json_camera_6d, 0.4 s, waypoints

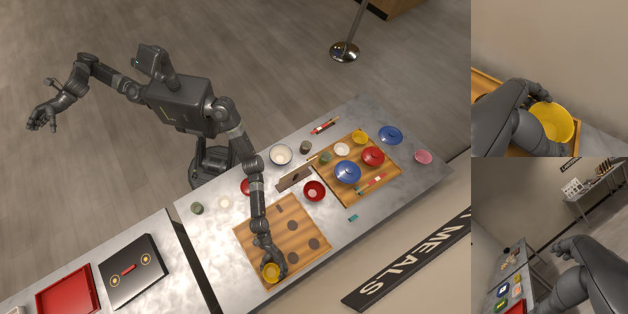R -800 -118 911, -14 99 -10, -98 -13 14, 96, tips 15 -11 123, 21 104 125, 4 105 125, -13 105 122, -28 103 103. L 165 531 1017, -18 96 21, -92 -24 31, 74, tips 16 -2 125, 21 -87 126, 4 -95 125, -13 -89 122, -27 -89 109. Base. Camera 1215, -10 -41 -91
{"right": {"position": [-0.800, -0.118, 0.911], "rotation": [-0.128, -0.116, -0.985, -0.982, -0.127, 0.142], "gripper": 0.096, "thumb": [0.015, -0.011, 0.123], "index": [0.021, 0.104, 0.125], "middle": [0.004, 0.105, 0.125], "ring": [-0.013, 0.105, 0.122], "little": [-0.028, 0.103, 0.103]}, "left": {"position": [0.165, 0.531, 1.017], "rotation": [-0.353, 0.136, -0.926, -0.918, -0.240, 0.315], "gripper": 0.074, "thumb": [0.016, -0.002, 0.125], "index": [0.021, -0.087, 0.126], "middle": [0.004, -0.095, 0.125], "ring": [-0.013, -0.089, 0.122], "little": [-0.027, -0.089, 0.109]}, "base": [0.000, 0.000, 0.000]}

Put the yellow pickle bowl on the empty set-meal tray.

{"right": {"position": [-0.760, -0.043, 0.920], "rotation": [-0.074, -0.078, -0.994, -0.997, 0.042, 0.071], "gripper": 0.085, "thumb": [0.015, -0.002, 0.125], "index": [0.021, 0.096, 0.126], "middle": [0.004, 0.097, 0.125], "ring": [-0.012, 0.096, 0.122], "little": [-0.028, 0.099, 0.105]}, "left": {"position": [0.165, 0.531, 1.017], "rotation": [-0.352, 0.137, -0.926, -0.919, -0.241, 0.314], "gripper": 0.079, "thumb": [0.016, 0.000, 0.125], "index": [0.021, -0.090, 0.126], "middle": [0.003, -0.097, 0.125], "ring": [-0.013, -0.092, 0.122], "little": [-0.027, -0.093, 0.108]}, "base": [0.000, 0.000, 0.000]}
